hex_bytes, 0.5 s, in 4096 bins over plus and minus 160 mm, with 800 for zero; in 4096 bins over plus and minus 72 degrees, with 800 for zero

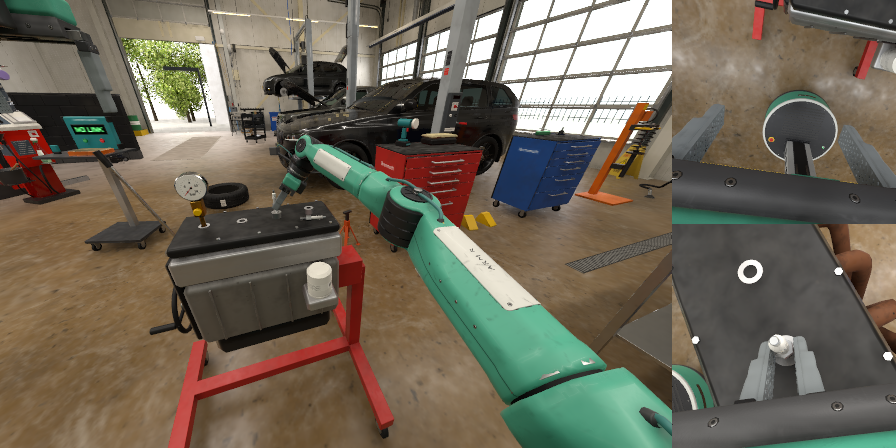R -193 290 680, -57 82 -2, -4 0 100, 19. L -401 0 363, 0 100 0, 95 0 32, 110. Camera 336, 0 47 88, 100 0 0

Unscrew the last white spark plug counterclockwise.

80D7DB7C36C77FB9B9AAE8038077FA8008007FE000
